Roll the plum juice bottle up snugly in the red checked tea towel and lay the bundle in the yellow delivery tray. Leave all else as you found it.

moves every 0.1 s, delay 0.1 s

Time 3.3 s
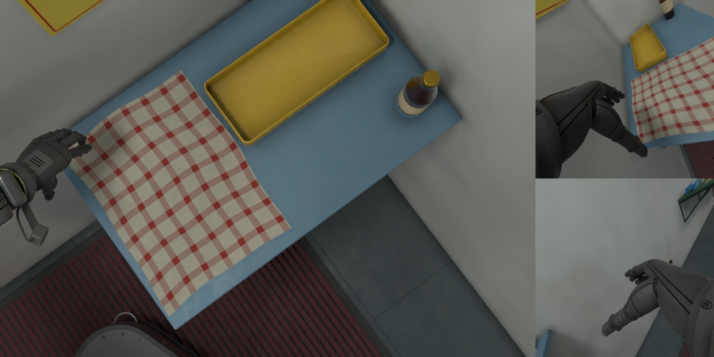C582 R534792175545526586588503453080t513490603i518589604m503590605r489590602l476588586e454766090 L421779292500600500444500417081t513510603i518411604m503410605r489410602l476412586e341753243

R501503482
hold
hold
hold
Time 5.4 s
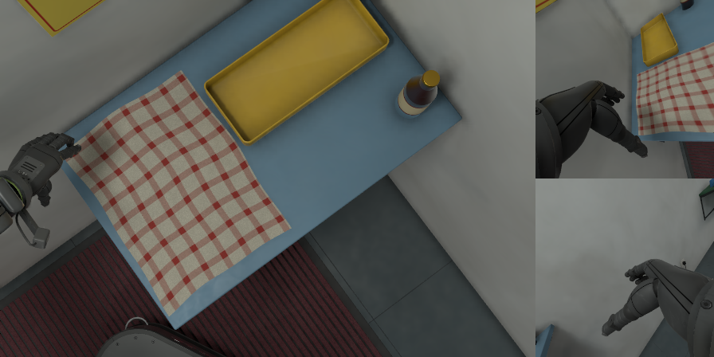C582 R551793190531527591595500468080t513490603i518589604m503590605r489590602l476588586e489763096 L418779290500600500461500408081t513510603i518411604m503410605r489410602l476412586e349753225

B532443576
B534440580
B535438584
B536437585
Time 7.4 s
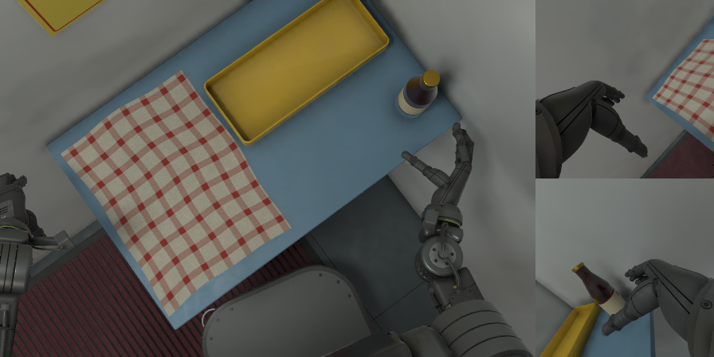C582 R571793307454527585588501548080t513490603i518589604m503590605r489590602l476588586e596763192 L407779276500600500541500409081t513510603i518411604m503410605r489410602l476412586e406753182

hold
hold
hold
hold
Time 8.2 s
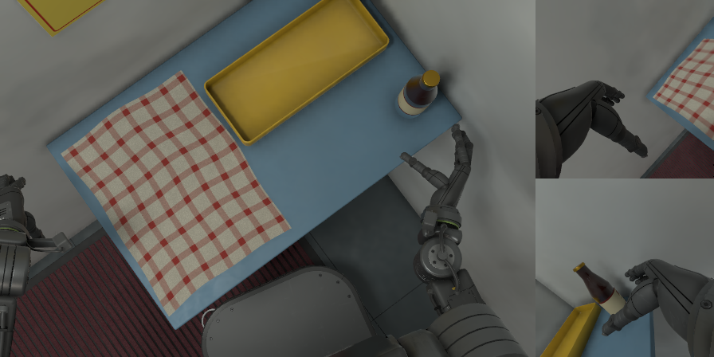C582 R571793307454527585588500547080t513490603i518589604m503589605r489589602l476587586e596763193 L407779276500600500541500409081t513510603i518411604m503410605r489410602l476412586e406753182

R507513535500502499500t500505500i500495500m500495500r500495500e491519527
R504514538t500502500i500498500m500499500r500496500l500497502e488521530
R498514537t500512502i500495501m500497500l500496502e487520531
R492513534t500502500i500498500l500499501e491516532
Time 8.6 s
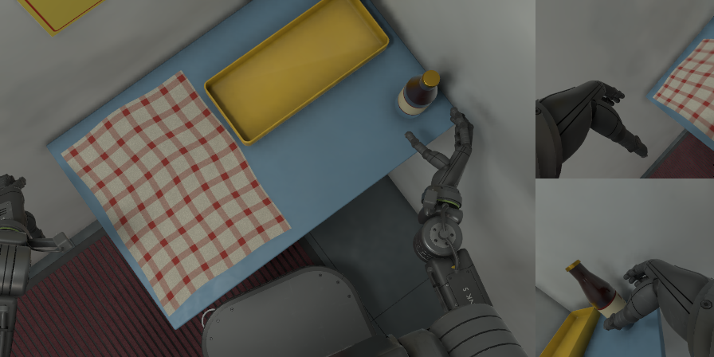C582 R573797317456527585589500546074t513496604i518582605m503583605r490583602l476584588e593769200 L407779276500600500541500409081t513510603i518411604m503410605r489410602l476412586e406753182

R488511531t500511501i500494501m500497500r500499500l500499501e493513531
R488510526t501520500i500489501m500495501e494510527
R491509521t500497499i500501499m500499500e495508522
R494506513t500491499i500505499e498505514
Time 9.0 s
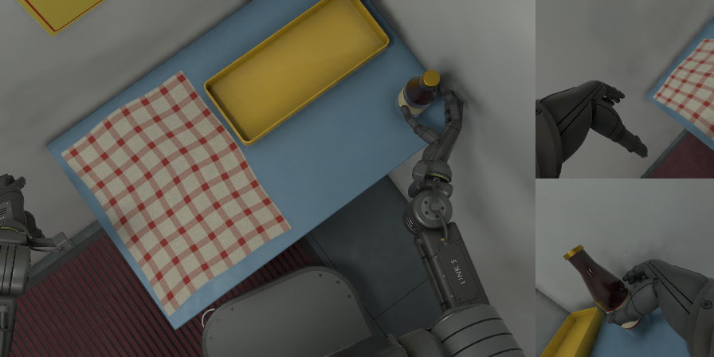C582 R569800328456528585589500546055t513509606i518574607m503579606r490581602l476582589e588775212 L407779276500600500541500409081t513510603i518411604m503410605r489410602l476412586e406753182

Rt499486498i500507499e500502508
Rt499493499i500503500
R501502500t500498500
hold
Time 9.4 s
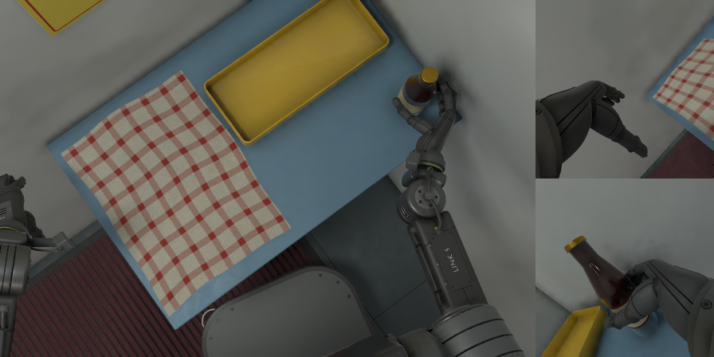C582 R567801331456528585589500546071t513497604i518581605m503580605r490581602l476582589e588776214 L407779276500600500541500409081t513510603i518411604m503410605r489410602l476412586e406753182

Rt500501500
hold
hold
hold
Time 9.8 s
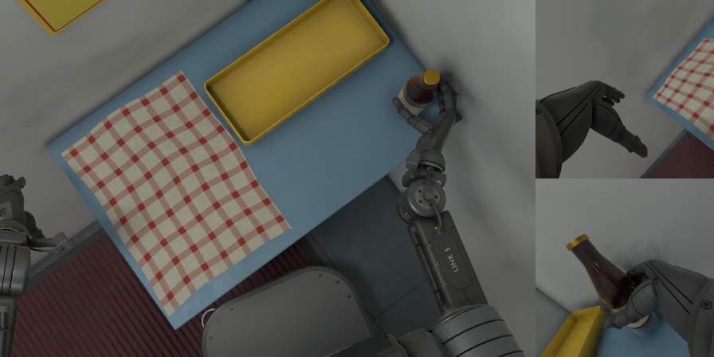C582 R567801331456528585589500546070t513498604i518581606m503580605r490581602l476582589e588776214 L407779276500600500541500409081t513510603i518411604m503410605r489410602l476412586e406753182

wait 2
Rt500506500i500496500m500495500r500495500l500498501
hold
Rt500506500i500496500m500495500r500495500
Rt500506500i500496500m500495500r500495500l501496501
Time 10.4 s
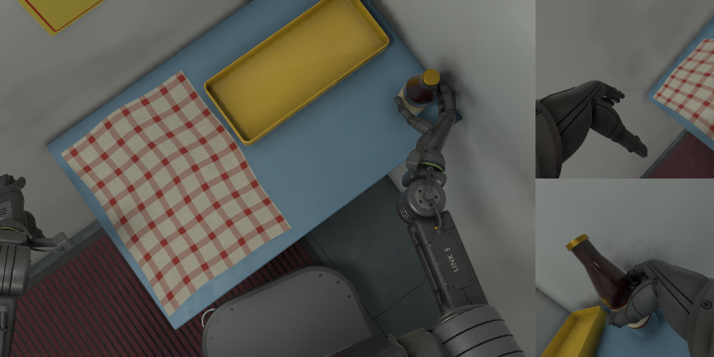C582 R567801331456528585589500546060t513503604i518577606m503576605r490576602l476580590e588776214 L407779276500600500541500409081t513510603i518411604m503410605r489410602l476412586e406753182

Rt500505500i500496500m500495500r500495500l501496502
Rt500505500i500496500m500495500r500495500l500497501
Rt499500500i500496500m500495500r500495500l500493501
Ri500496500m499500500r500495500
Ri500496500r499500500l500494500
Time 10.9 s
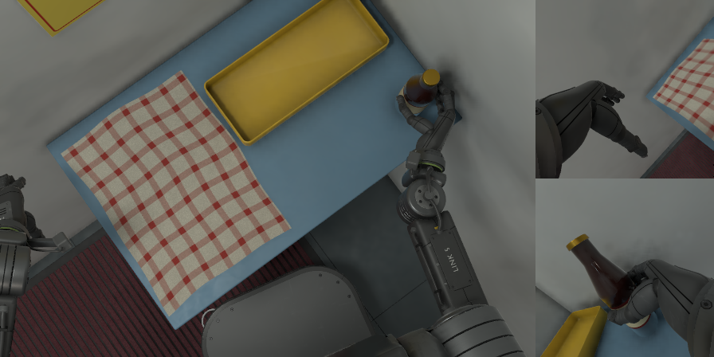C582 R568801331456528585589500546053t513506604i518571606m503571605r490570602l477570592e588776214 L407779276500600500541500409081t513510603i518411604m503410605r489410602l476412586e406753182

Ri500496500m500501500r500501500l500496500
Rt500505500i500499500m501498500r500499500
Rt501518498i500492499m501495499
Rt502530495i500486498m500491499r500496500
Rt502534492i499482497m500490498r500495500
Rt503534492i499481497m500488498
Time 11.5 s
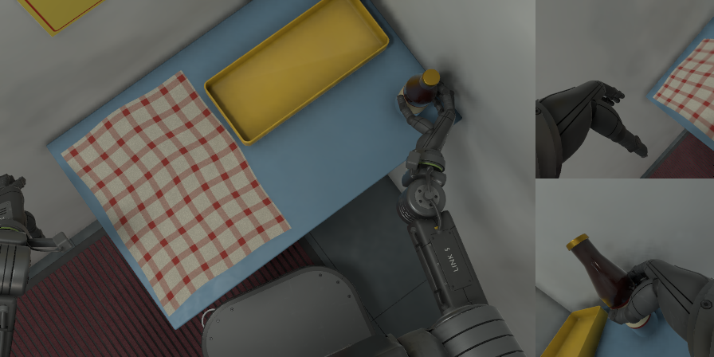C582 R567801331456528585589500546048t513509604i518569605m503571605r489571602l477567592e588776214 L407779276500600500541500409081t513510603i518411604m503410605r489410602l476412586e406753182

Rl500498500
Rr501495499
Rt502534491
hold
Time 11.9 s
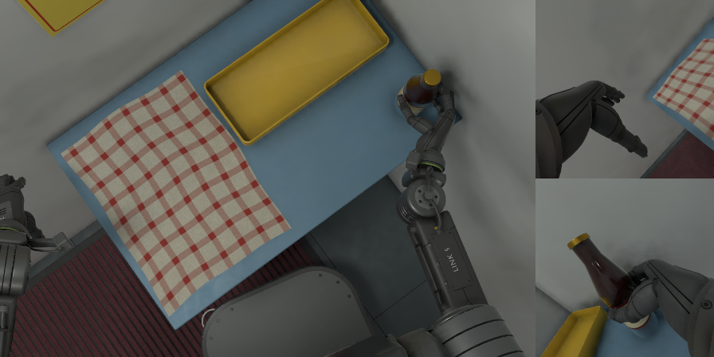C582 R567801331456528585589500546048t514509605i517569605m503570605r490570602l477566592e588776214 L407779276500600500541500409081t513510603i518411604m503410605r489410602l476412586e406753182

hold
R498496498500499498500 L501502500t500495501i500505501m500505500r500505500l500503502
R495490497500497495500e506497497 L501503501t500490501i500510501m500511500r500511500l500508504e495494502
R490480495500494490500e510495495 L502504502t500489501i500512501m500512500r500512500l500509504e494492503
R485472493500491486500 L501504502501499500500t500487500i500512500m500512500r500512500l501509504e493491503
R478467490499489482500 L501506502i500506500r500507500l501506502e494492503
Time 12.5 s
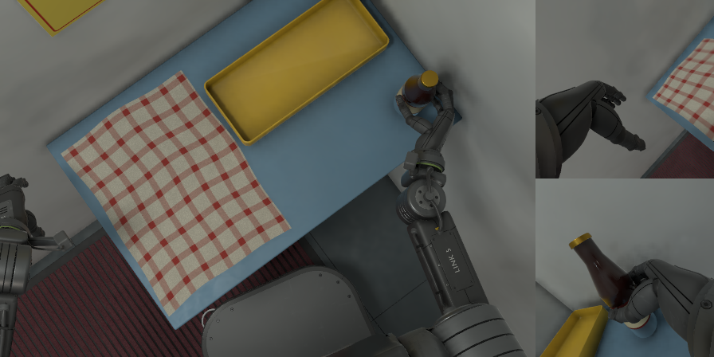C582 R566798330455531584587494549048t513509605i517569605m503570605r490570602l477566592e590775213 L407779277500600500541500409066t513500605i518422606m503421605r490421602l476420590e405751182

R472468487499487480500 L501507503t500490500i500505500m500503500r500506500l500506502e495493504
R464476484499487479500 L502507504501499501500t500498500i500501500m500502500r500502500e496494505
R457485482499486479500 L502508505t500495500i500502500r500503500l500503500e497496506
R450495479499486479500 L502509506501499501500t501481497i500509499m500506499e499499506
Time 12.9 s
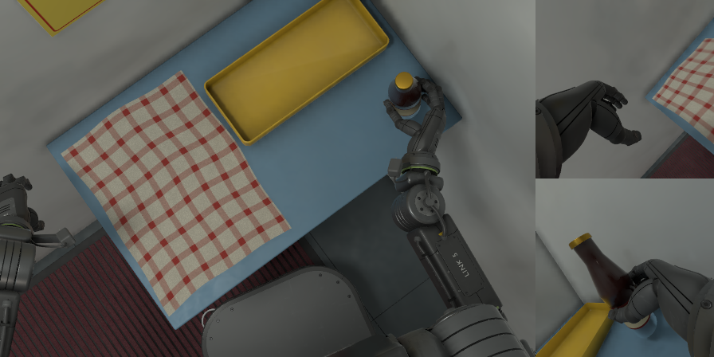C582 R558789327453541578578479559048t513509605i517569605m503570605r490570602l477566592e596772214 L407781278500600501542501409051t513491605i518428606m503426605r490428602l477426592e404750183

R445501477499486479500 L502510507t500499500i500501500m500502500e501502507
R443505476499486479500 L502511507501499500500t500504500i500501500m500502500r500501500
R442506475499486479500 L503512507502498500500
R441506475499486479500t501534491r500495500l500499500 L503513508
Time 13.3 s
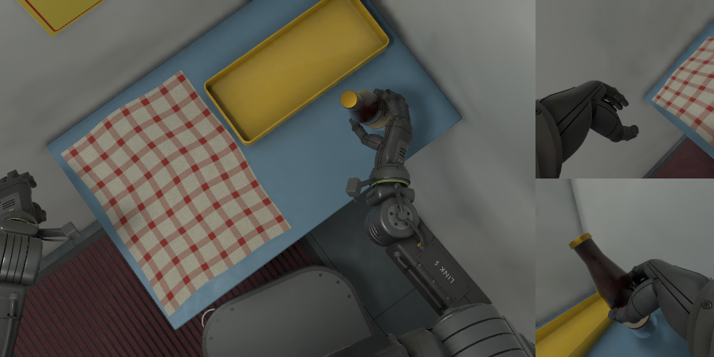C582 R539789319453555569559461571048t513509605i517569605m503570605r490570602l477566592e595773216 L408784281499600501543502410045t513488604i518431605m503430605r490429602l477428591e405752185

R441507475499486479500e483510512 L503513509502498501500
R441506476499486479500e480511514 L503514510
R441507476498486479500e477511515 L504514510502498501500
R440507475498486479500e473511514 L503514510502498501500
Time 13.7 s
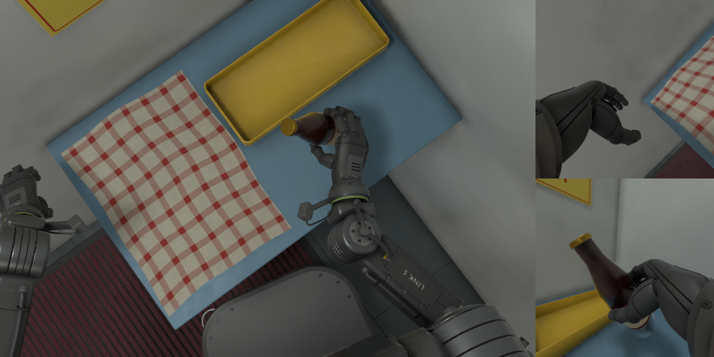C582 R522791312457564563541451577048t512508605i517568605m503570605r489570602l477565592e590776218 L409788283499600503544503410048t513491604i518431605m503430605r490430602l477428591e407754187

R440507475498486479500e469511514 L504514510502498501500
R440506474499486479500e469510518 L503514510
R440506475499486479500e469509527 L503514510501498501500
R440506475499486479500e470508538 L503513509501498501500
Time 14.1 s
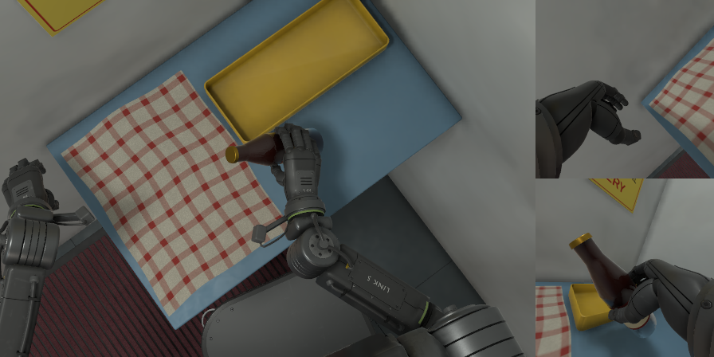C582 R503794303465575556517446583048t512508605i517568605m503570605r489570602l477565592e581779222 L409792287498600505546505411048t513491604i518431605m503430605r490430602l477428591e409757189

R440507475498486478500e464506535 L503512509502498501500
R441507475498486478500e457505526 L503511508
R441507475498486478500e451503516 L503510507502499501500
R444508477498486479500e451501511 L503509506
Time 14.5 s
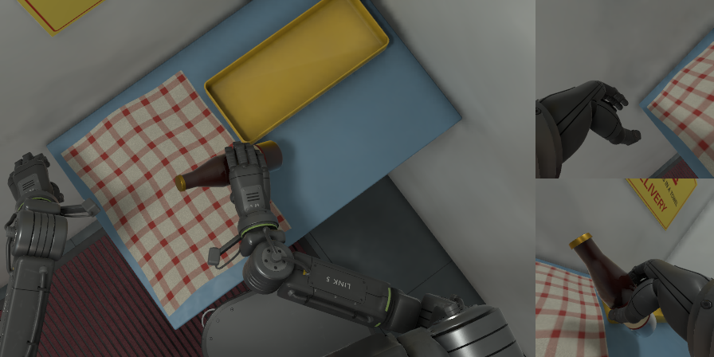C582 R485796296476583551491446584048t512508605i517568605m503570605r489569602l477565592e570781231 L410796290497600506548507412048t513491604i518431605m503430605r490430602l477428591e412759192

R450511479497487479500e454499510 L503508505501499501500
R461518484496487480500 L502507505501499500500
R472524489494488480500 L503507505501499500500
R484528494493488481500 L503506504
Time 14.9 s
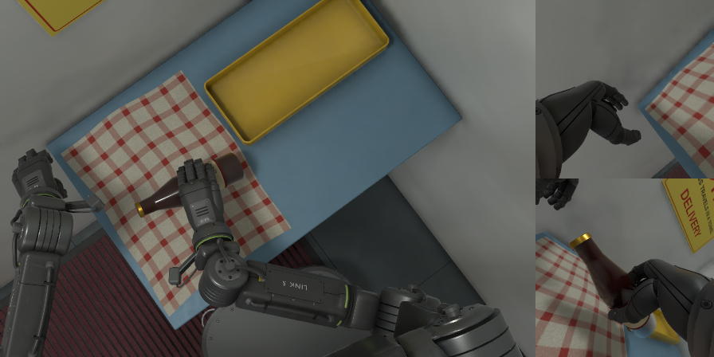C582 R468800288490588546467453582048t513508605i517568605m503570605r489569602l477565592e556782234 L410799292496600507549508413048t513491604i518431605m503430605r490430602l477428591e413761194

R493528497493490482500 L503505503501499501500
R498524498494492485500 L502504503
R500519499496494489500 L502504502
R500511499497496494500
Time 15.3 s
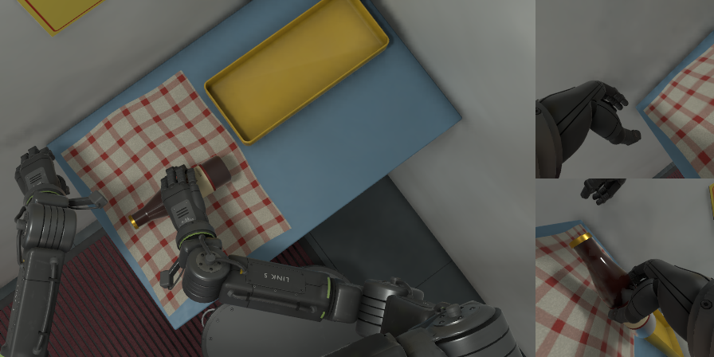C582 R464810287505592539448469579048t513508605i517568605m503570605r489569602l477565592e550781237 L411801294496600508550509414048t513491604i518431605m503430605r490430602l477428591e415762195

hold
R501501500
hold
hold
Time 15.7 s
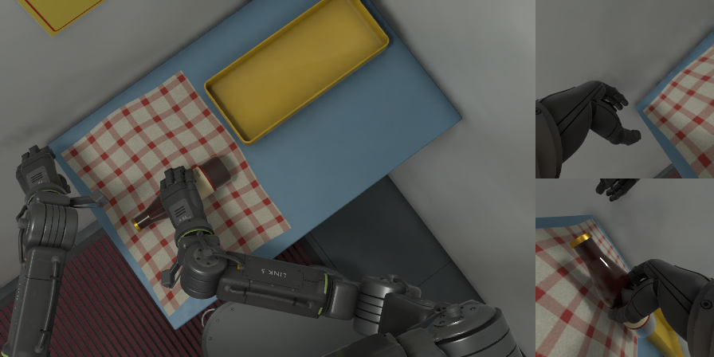C582 R464812287507592537445472579048t513508605i517568605m503570605r489569602l477565592e549780238 L411801294496600508550509414048t513491604i518431605m503430605r490430602l477428591e415762195

Rt500535491i501482497
hold
R501499499 L502500499
hold
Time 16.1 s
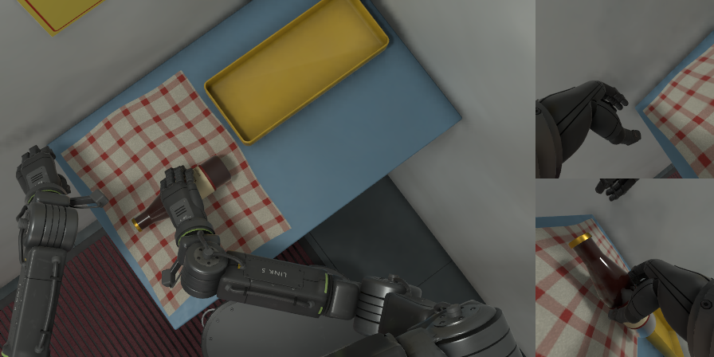C582 R464812287507592537445472579048t513508605i519568605m503570605r489570602l477565592e549780238 L411801294496600508550509414048t513491604i518431605m503430605r490430602l477428591e415762195

hold
hold
R500503500501500499500e498499506
R499507501502500498500e497498510
R499511502502500497500
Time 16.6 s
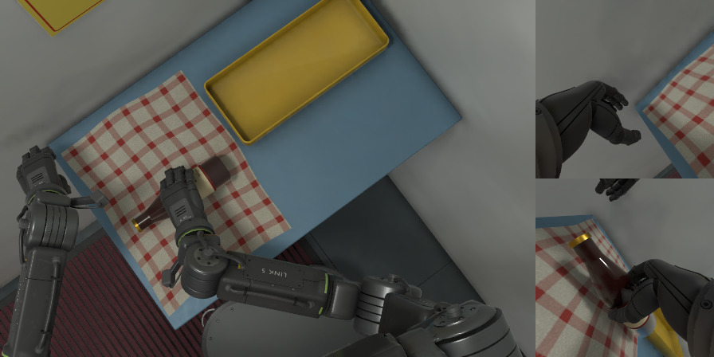C582 R464812287507592538444472578048t513508605i519568605m503570605r489570602l477565592e549780239 L411801294496600508550509414048t513491604i518431605m503430605r490430602l477428591e415762195

R500512502502500497500
R500509501
hold
hold
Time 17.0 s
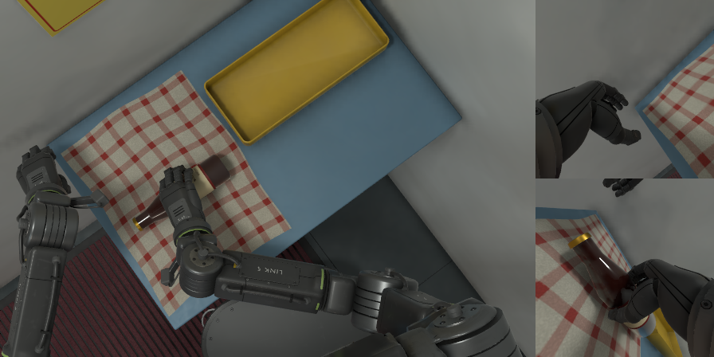C582 R464816288510591540444472578048t513508605i519568605m503570605r489570602l477565592e548780240 L411801294496600508550509414048t513491604i518431605m503430605r490430602l477428591e415762195

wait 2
R501502500t500527495i499487498m500492499r500496500l500499500
Rt500509500i500495500m500497500r500499500
Rt500499500i500501500m500501500r500501500l500501500
Rt500499500l500502500
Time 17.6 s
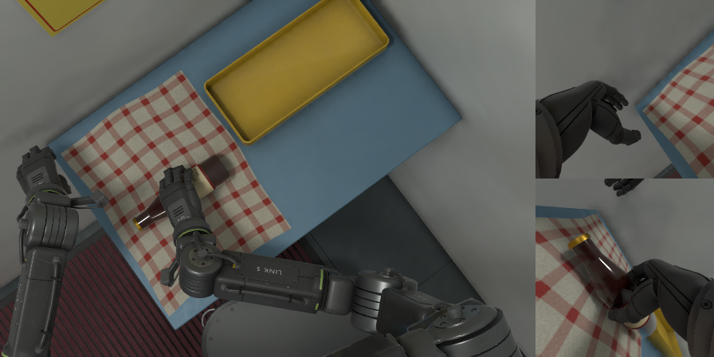C582 R464816288510591540444472578050t513507605i518569605m503570605r489570602l477565592e548780240 L411801294496600508550509414048t513491604i518431605m503430605r490430602l477428591e415762195

Rt500499500i500502500m500502500r500502500l500503500
Rt500499500i500502500m500502500r500503500l500503500
Rt500494499i500506500m500506500r500506500l500507500
Rt500491499i500510500m500511500r500511500l500511499
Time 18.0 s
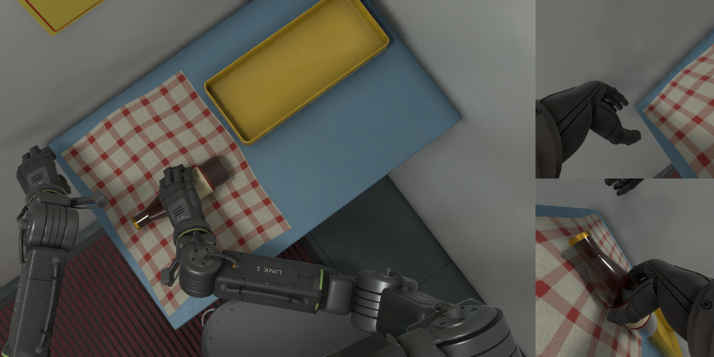C582 R464816288510591540444472578056t513504605i518572605m503573605r489574602l477570592e548780240 L411801294496600508550509414048t513491604i518431605m503430605r490430602l477428591e415762195

Rt500488500i500513500m500514500r500511500l500513497
Rt500492500i499509500m500509500r500509500
Rm500503500r500504500l500506497
hold
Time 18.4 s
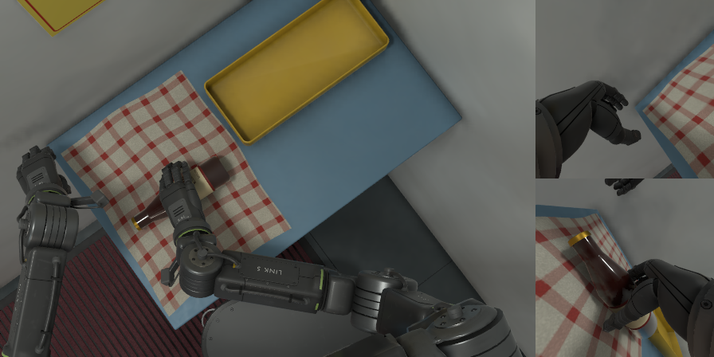C582 R464816288510591540444472578079t513493604i518585605m503586606r489585603l477582589e548780240 L411801294496600508550509414048t513491604i518431605m503430605r490430602l477428591e415762195

R501499499t500501500
R500492496
R500484494e500499504
R502473494500500504500e506500506
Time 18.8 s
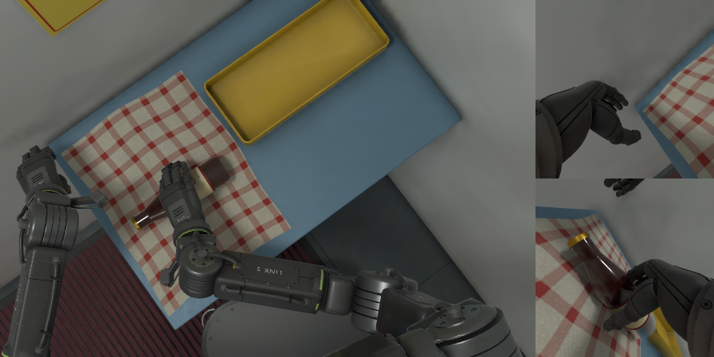C582 R464814287510591540444472578078t513494604i518585605m503585606r489585603l478581589e548780240 L411801294496600508550509414048t513491604i518431605m503430605r490430602l477428591e415762195

R506466498500499509500
R511466505501499514500 L502501500
R515469511501499517500
R514476512501499515500
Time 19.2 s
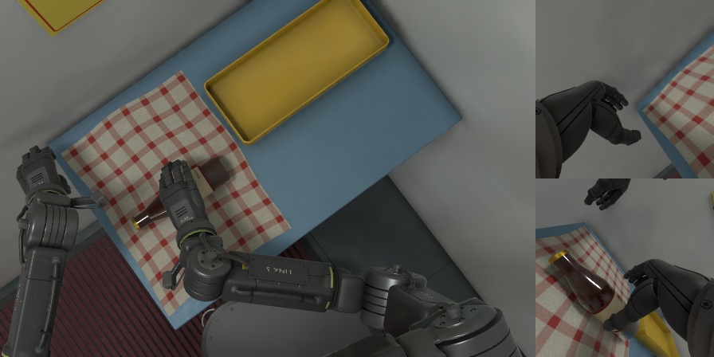C582 R465804288499592540447466577078t513494604i518585606m503585606r489585603l478581589e554780242 L411801294496600508550509414048t513491604i518431605m503430605r490430602l477428591e415762195

R512483511501499512500
R507491506500499508500
R504496503
hold
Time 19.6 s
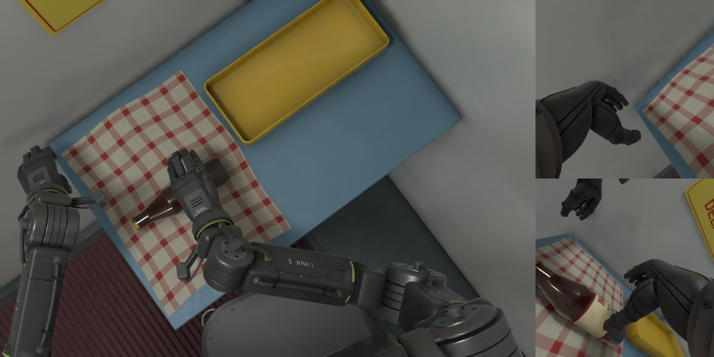C582 R468799290488591540450460577078t513494604i518585606m503585606r489585603l478581589e559781243 L411801294496600508550509414048t513491604i518431605m503430605r490430602l477428591e415762195

hold
hold
R500502508498500499500t500506500i500495500m500495500r500496500l499495502 L502503501
R499503518496498499500t500512500i500489500m500490500r500490500 L504507504499500500500
R497504533493497498500t500513500i500489500m500489500r500489500l499494502 L507512507499500499500
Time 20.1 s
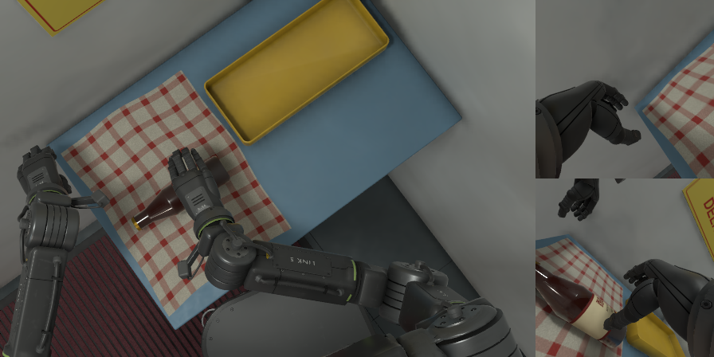C582 R468799292488592538449461577068t513499605i517579606m503580606r489581603l477576591e559780245 L411802294496600508550509414048t513491604i518431605m503430605r490430602l477428591e415762195

R496505545490495497500t500506500i500490500m500489500r500489500l499496500 L509516509498500499500
R495505556487494496500t500505500i500497500m500495500r500496500l499498500e487484548 L512519512
R494506562485492496500t500502500i500501500m500499500r500496500l499500499 L513521513498500499500
R493506566484492496500t500511500i500498500m500499500l499502499 L514523514498500499500
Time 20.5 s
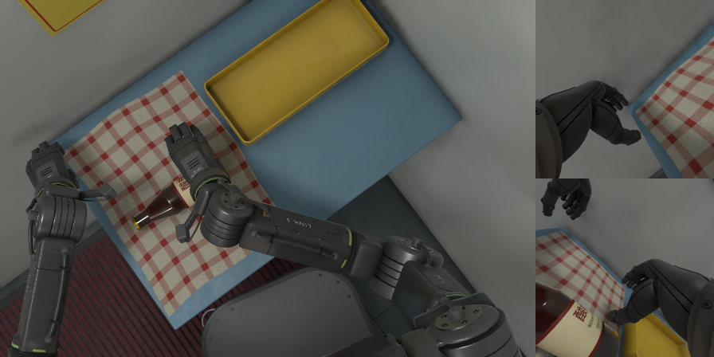C582 R466801305490596528444471578051t513507604i517571606m503571606r489572603l477570593e557778253 L414807297497600506550507413048t513491604i518431605m503430605r490430602l477428591e418764198

R493509565484493496500t500501500i500499500m500498500l500504499 L513523513498500499500
R491516557486494496500t500507500i500497500m500497500l500503498 L512522512
R490525547488496496500t500496500m500499500l500502499 L510519510499500499500
R490533534491498496500t500497500 L508516507
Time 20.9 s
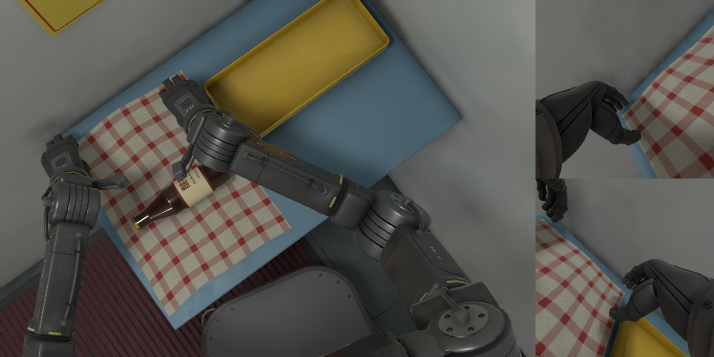C582 R462806327494599509437490577044t513513605i517570606m503569606r489570603l478570593e548768271 L418814302498600504550504413048t513491604i518431605m503430605r490430602l477428591e423766205

R490536523493499497500l499500499 L505513503
R493533513l499503499 L503511501
R496527507498500498500 L502510500
R499521503l499504498 L501509500
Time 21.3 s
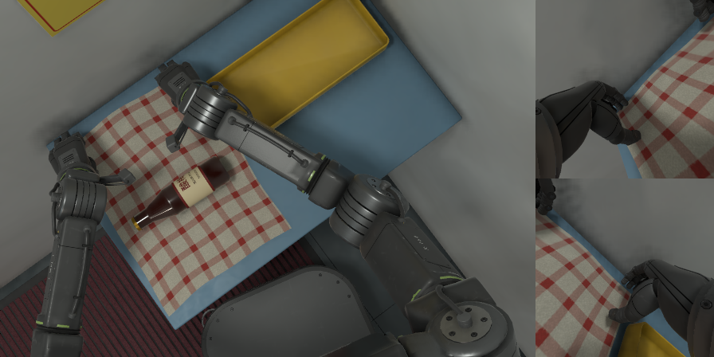C582 R460816333497600502436496576048t513509605i517569606m503570606r489570603l478569593e539763274 L419818303499600503550504413048t513491604i518431605m503430605r490430602l477428591e425767206

R500516500 L501508500
R501510500
hold
hold
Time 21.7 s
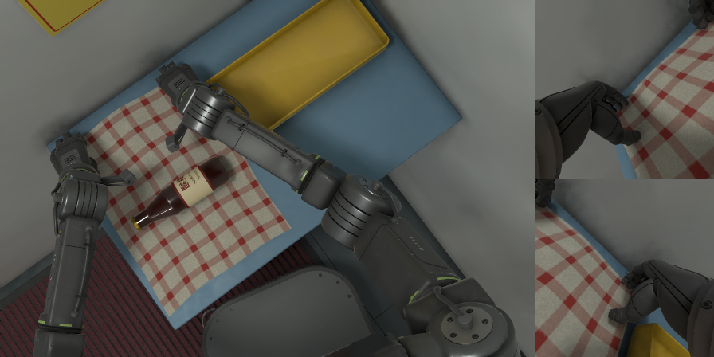C582 R459819333498600502436497577048t513509605i517569606m503570606r489570603l478569593e537763274 L419819303499600503550504413048t513491604i518431605m503430605r490430602l477428591e425767206

hold
R501503499t500503500i500498500m500497500r500497500 L501503499t500497500i500503500m500503500r500503500l500504500
R502503498t500505500i500496500m500494500r500495500l499502498 L502503498t500495500i500505500m500505500r500505500l500506500
R503503497 L502502497i500505500r500505500l500506500
R503503497t500505500i500495500m500494500r500495500 L502502496t500495500i500505500m500505500r500505500l500506500
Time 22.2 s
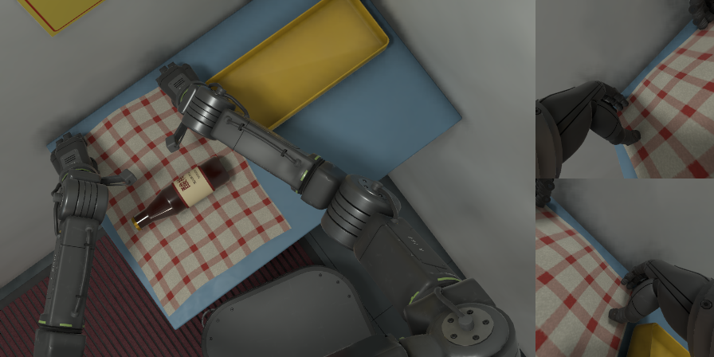C582 R459819333498600502436497577045t512510604i517568606m503567606r489568603l478570593e537763274 L419819303499600503550503413045t512490604i518433605m503432605r490432602l477432592e425767206

R503503497t500505500i500494500m500494500r500494500l499497499 L502502496t501495500i500505500m500505500r500505500l500506500
R503503497i500494500m500494500l500494500 L502502496i500505500m500505500r500505500l500506500
R503503497t500504500i500493500m500494500r500494500l500494500 L502502497t500496500i500505500m500505500r500505500l500505500
R504503497t500505500i500493500m500494500r500494500l500494500 L502502497t500496500i500505500m500505500r500505500l500505500
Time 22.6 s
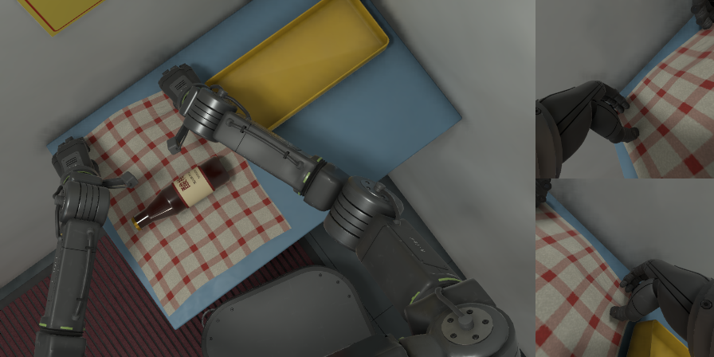C582 R460819332498600502436497577033t512514604i517561606m503559606r489561603l477566591e539764273 L420819302499600503550504413033t512485604i518440605m503439605r490439602l477440592e425768205

R504503496i500493500m500494500r500494500l500494500 L502502496t500496500i500505500m500505500r500505500l500505500
Rt500505500i500493499m500494499r500494500l500494500 L502502496t500496500i500506500m500505500r500505500l500505500
R503503496t500505500i500493499m500494499r500494500l500495500 L502502496t500496500i500506500m500505500r500505500l500505500
R503503497t500505500i500493500m500494500r500494500l500495500 L502502496t500496500i500506500m500505500r500505500l500505500
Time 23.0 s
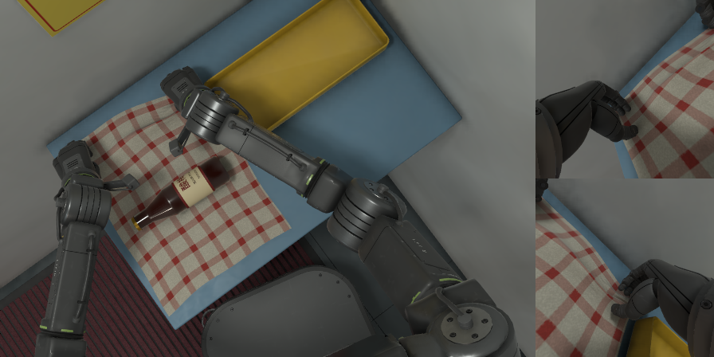C582 R461819331498600502436497577021t513519604i517552605m503552605r489553603l477559591e540765273 L420819301499600503550504413023t512481604i518446606m504445605r490445602l477446592e425768204

R503503497t500505500m500495500r500494499l500495500 L502502496t500496501i500506500m500505500r500505500l500505500
R503502497t500505500i500495500m500495500r500494499l500496500 L502502496t500496501i500506500m500505500r500505500l500505500
R504503496t500506500i500493499m500495500r500494500l500495500 L502502496t500496500i500506500m500505500r500505500l500505500
Rt500506500m500495500r500495500l500496500 L502503496t500494500i500506500m500505500r500505500l500505500
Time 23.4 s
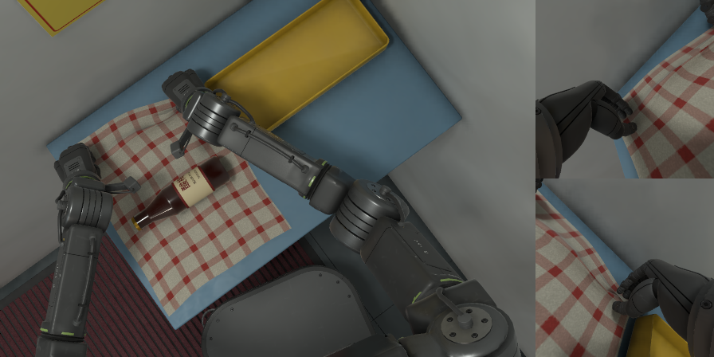C582 R462819330498600502436497577010t513523605i517546606m503546605r489546602l477554591e541765272 L421819300499600504550504413012t513476605i518453606m504451605r490451602l476452592e425768203

R504503496t500506500i500494499m500495500r500495500l500496500 L502503496t500494500i500506499m500505500r500505500l500505500
Rt500506500i500496499m500494500r500494500l500496500 L502502497t500495500i500506498m500505500r500505500l501505500
R503503498t500507500i500496499l500496500 L502502497t500494500m500505500r500506500l501505500
Rt500508499l500496500 Lt500494500m500505500r500506500
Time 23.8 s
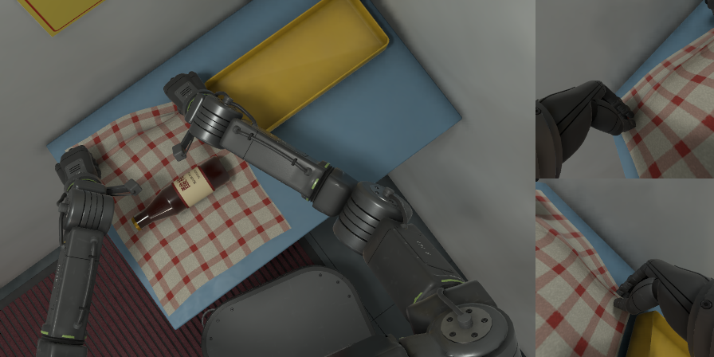C582 R462819329498600503436497577001t513527605i518541605m503541606r489540603l477549591e542766272 L421819299499600504550504413000t513471605i518461605m503457606r490457602l477458592e425768202

Rm500497499l500493500 Lt500493500m500505500
Rt501514495i499493497m501495497l500493500 Lt500493500
Rt501519493i499490496m501493496 L500503500t500492499
Rt501520492i498489495 Lt500491498i499500500
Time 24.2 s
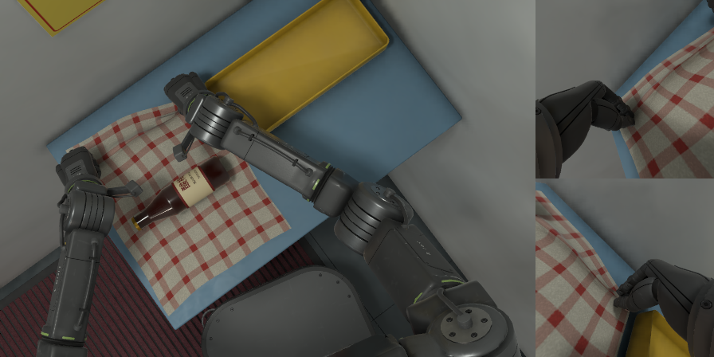C582 R463819329498600503436497577000t513528606i518542605m503541606r489538603l476541592e542766272 L422819299499600504550504413000t513468606i518459605m503462606r490462603l477460592e425768202

R501503499t501520493 Lt501488496i499504499m500503498
Lt501483493i499507497m500504497
Lt502481492i499509496m501505497
hold
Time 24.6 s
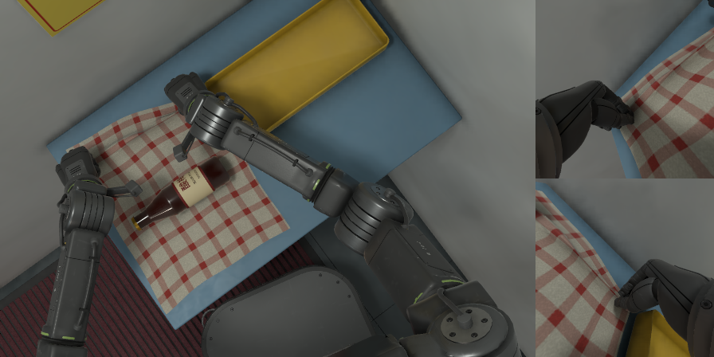C582 R463819329498600503436497577000t512528605i514541605m502540606r489538602l477540591e542766272 L421819299499600504550504413000t513464605i518458605m503462605r490462602l477460592e425768202

Lt502484493
hold
hold
L501499500t502487495i500508497m500502499r500498500l499498500
L501497500t501501499i500497500m499491501r499493501l497490502
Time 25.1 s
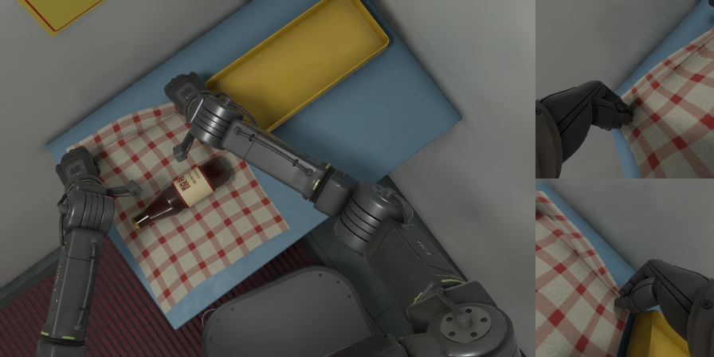C582 R463819329498600503436497577000t512528605i514541605m502540606r489538602l477540591e542766272 L421819299499600504550504413000t512462604i518457606m504463605r490462602l477460592e425768202

L500493501t500520501i500484501m499475501r499479502l498475502
L500490501t500528500i501474500m499472501r499473500l499474501
L499487503499500500500t499526500i500480499m500476500r500478500l502479499e492493505
L498487505i500487498m500487499r501490498l502490498
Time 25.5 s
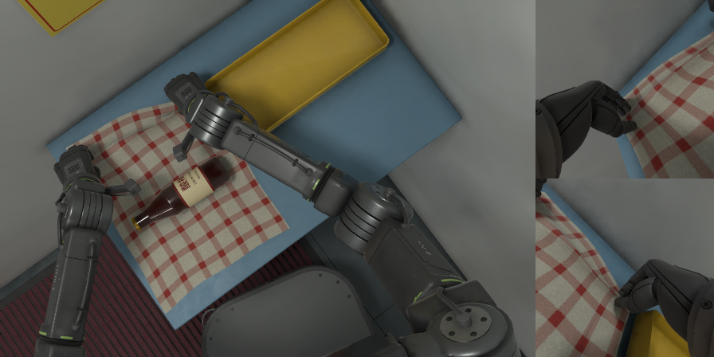C582 R463819329498600503436497577000t512528605i514541605m502540606r489538602l477540591e542766272 L421817299499600503550504413036t513485605i518435606m503436606r488437603l475434593e424768202

L497491509i499496499r501493499l502494498
L496496512l501497499
L497502512i500499500
L498506510499500499500
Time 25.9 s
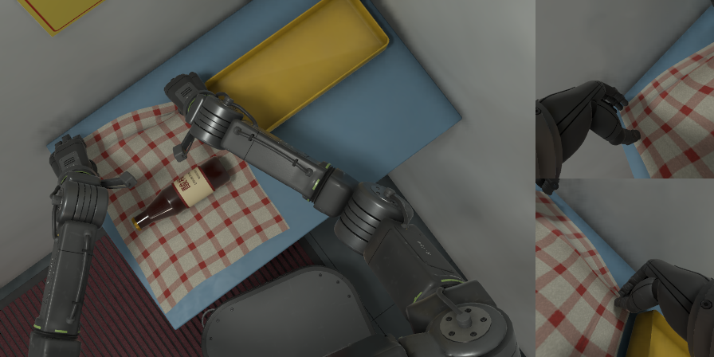C582 R463819329498600503436497577000t512528605i514541605m502540606r489538602l477540591e542766272 L420814302499600502550503413047t512491604i518431605m503431605r489430602l477428592e424766206

L499508506
L499509503
L500508502
L500508501
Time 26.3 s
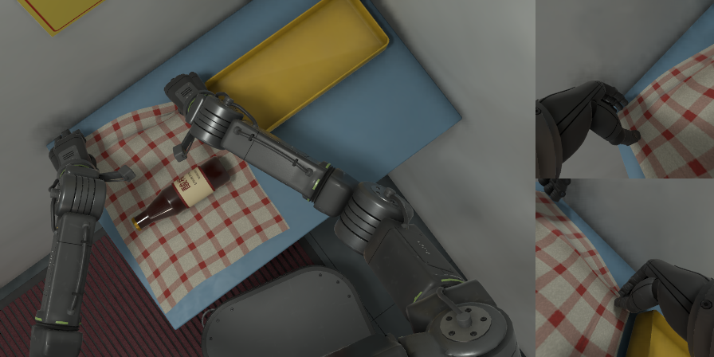C582 R463819329498600503436497577000t512529605i514541605m502540606r489538602l477540591e542766272 L419816304500600502550501413048t512491604i518431605m503431605r489430602l477428592e424766207

L501508501
L501508500
L501507500
L501506499
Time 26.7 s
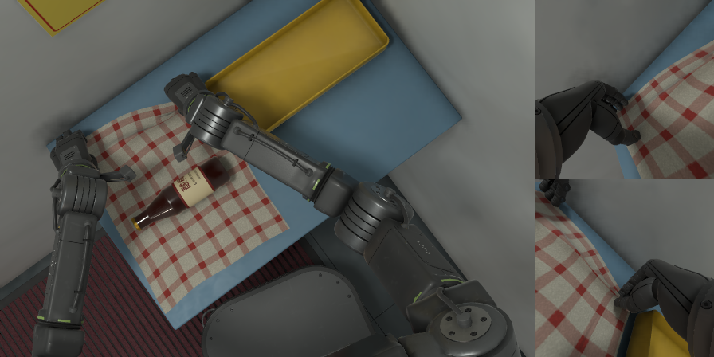C582 R463819329498600503436497577000t512529605i514541605m502540606r489538602l477540591e542766272 L419819304500600502550502413048t512491604i518431605m503431605r489430602l477428592e425767208

hold
hold
hold
L501502499t500494500i500505500m500505500r500505500l500505500
L502502498
